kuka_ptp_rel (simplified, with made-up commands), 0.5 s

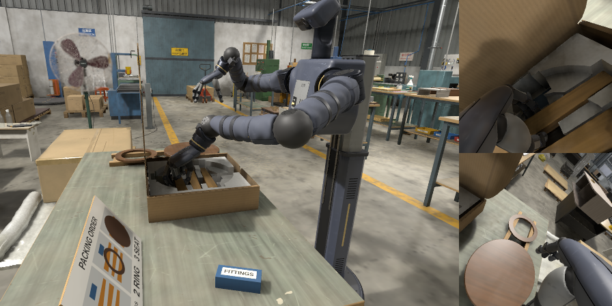R joints 70 63 -44 133 68 -99 58, 448 -248 266, 0 0 -100, 100 0 0, 96, tips 15 -12 123, 21 106 124, 4 106 125, -13 107 122, -28 104 102. L joints 72 41 -89 102 37 -71 78, 591 163 41, 1 0 -100, -99 -12 -1, 25, tips 15 -27 124, 23 -67 125, 6 -68 125, -10 -43 56, -22 -41 51. Torso joints 682. Base. Camera 598 1066 428, -18 -94 -30, -98 18 3

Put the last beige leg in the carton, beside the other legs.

L: PTP_REL {A1 -0.75, A2 -0.19, A3 -0.16, A4 -0.34, A5 -0.79, A6 0.44, A7 0.34}
L: GRIP(10.4)
